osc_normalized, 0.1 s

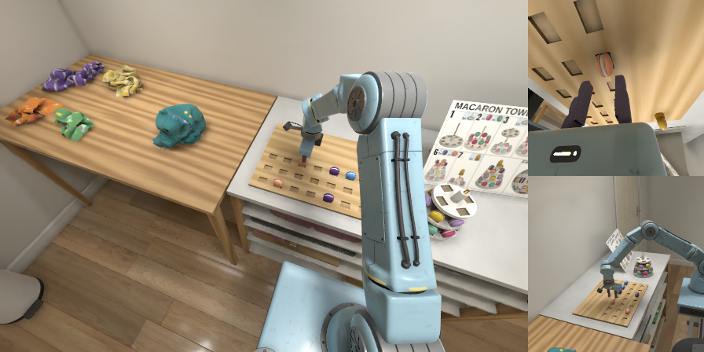R 593 250 70, 0 -1 -100, 100 1 0, 35. Base. Camera 8 209 712, 54 20 -82, 34 -94 0

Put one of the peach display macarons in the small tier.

[-0.004, 0.012, -0.037, 0.000, 0.000, 0.000, 0.03, 0.000, 0.000, 0.000]
